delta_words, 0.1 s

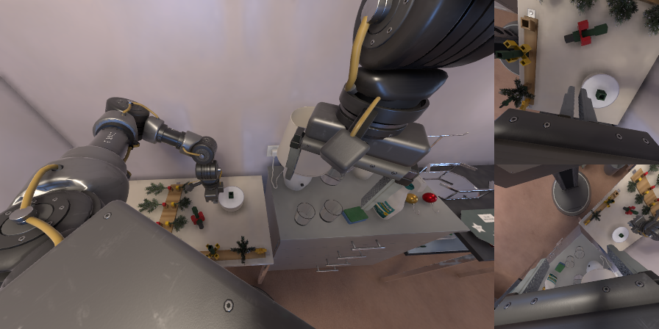R 129 219 155, 0 100 0, -88 0 48, 110. L -143 661 388, 0 100 0, -5 0 100, 10. Base. Camera 869, 0 74 67, 100 0 0

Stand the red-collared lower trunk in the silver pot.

R right 0 L left 7 down 6 away 2 tipnear 1 cw 4 tipright 1 open 6 B500500500
